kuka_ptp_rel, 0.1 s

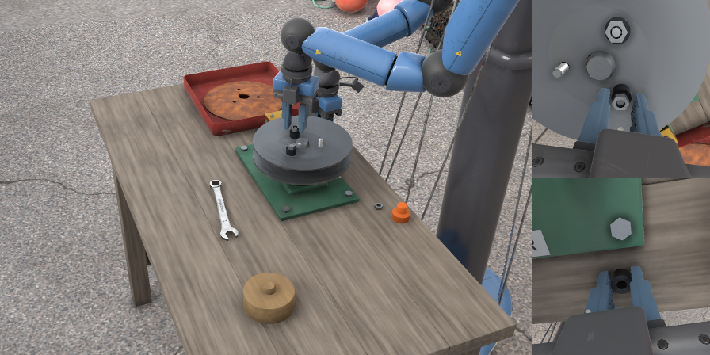R joints -3 -27 104 0 -76 0, 247 -206 16, 1 0 -100, 5 -100 0, 23. L joints -44 12 90 0 -102 90, 387 -81 147, -1 0 -100, 72 -69 0, 27. Torso joints 805. Base. Camera 980 1178 994, -31 -75 -58, -93 38 1

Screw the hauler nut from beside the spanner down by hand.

R: GRIP(0.2)
L: PTP_REL {A1 0.07, A2 0.02, A3 -0.12, A4 0.02, A5 0.14, A6 12.30}
